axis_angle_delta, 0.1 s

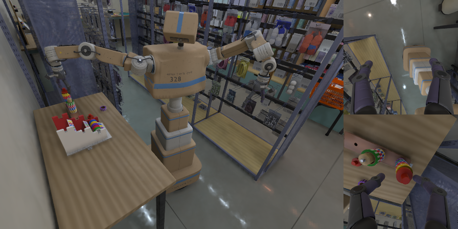R -235 -737 158, -1 -1 -100, -84 -55 1, 63, tips 0 -44 146, 0 35 144. L 454 282 234, 0 0 -100, 0 -100 0, 126, tips 0 75 146, 0 -74 147. Base. Camera 1016 -545 772, -71 37 -60, 42 90 5

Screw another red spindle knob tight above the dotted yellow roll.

right position: 0.0 -0.2 -0.7; rotation: 0.71 -0.70 -0.01 0.8; gripper: 7.8; thumb: 0.0 0.3 0.0; index: 0.0 1.8 0.2
left position: -0.1 -0.4 0.1; rotation: 1.00 -0.03 0.02 0.1
base: 0.0 0.0 0.0
